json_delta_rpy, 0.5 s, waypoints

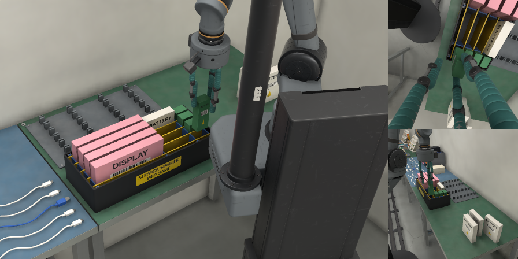R 323 159 203, 0 0 -100, 6 100 0, 47. Base. Camera -936 491 1187, 75 -18 -64, -19 -98 6

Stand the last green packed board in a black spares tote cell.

{"arm": {"position": {"x": 0.8, "y": -0.3, "z": -45.5}, "rotation": {"roll": 0.5, "pitch": 0.0, "yaw": -0.5}, "grip": 0.27}, "base": {"forward": 0.0, "left": 0.1, "turn_left": 0.0}}
